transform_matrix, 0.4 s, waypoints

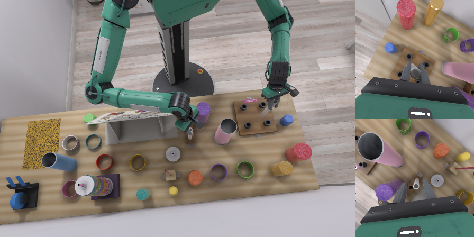R 568 -185 1026, 27 17 -95, 52 -85 0, 43. L 617 218 999, 43 -1 -90, -1 -100 1, 20. Base. Camera 811 -320 1975, -31 9 -95, 40 92 -4
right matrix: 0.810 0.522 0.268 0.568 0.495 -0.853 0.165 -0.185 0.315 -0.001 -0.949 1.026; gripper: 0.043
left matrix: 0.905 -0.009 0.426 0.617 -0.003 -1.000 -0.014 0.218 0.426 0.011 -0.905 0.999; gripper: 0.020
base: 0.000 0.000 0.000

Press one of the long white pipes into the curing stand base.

right matrix: 0.810 0.525 0.262 0.569 0.498 -0.851 0.164 -0.185 0.310 -0.002 -0.951 1.009
left matrix: 0.904 -0.011 0.427 0.617 -0.005 -1.000 -0.015 0.217 0.427 0.011 -0.904 1.000; gripper: 0.000
